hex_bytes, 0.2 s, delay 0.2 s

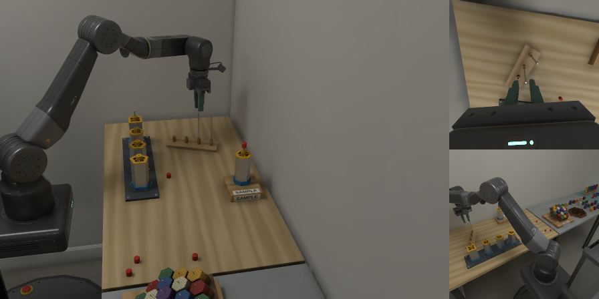R -71 696 1513, 0 100 0, 43 0 -90, 22. Base. Camera 1672, 2 50 86, 100 -4 0

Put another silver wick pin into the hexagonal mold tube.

7F77F2891800800800FFF800800800
